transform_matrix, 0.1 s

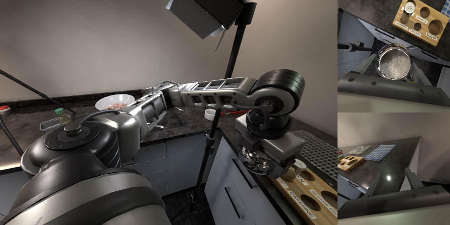R 224 -562 131, 95 4 -31, 5 -100 0, 62. L 406 96 205, 33 -10 -94, -30 -95 0, 91. Base. Head 55 32. Camera 92 73 473, 49 69 -53, 82 -57 0
right matrix: 0.312 0.046 0.949 0.224 0.011 -0.999 0.045 -0.562 0.950 -0.003 -0.312 0.131; gripper: 0.062
left matrix: 0.897 -0.297 0.327 0.406 -0.280 -0.955 -0.099 0.096 0.342 -0.003 -0.940 0.205; gripper: 0.091
base: 0.000 0.000 0.000
head: 0.960 0.559

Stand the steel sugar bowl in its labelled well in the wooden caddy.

right matrix: 0.311 0.047 0.949 0.224 0.011 -0.999 0.046 -0.562 0.950 -0.003 -0.311 0.131
left matrix: 0.842 -0.443 0.308 0.420 -0.417 -0.897 -0.149 0.046 0.342 -0.003 -0.940 0.205; gripper: 0.087
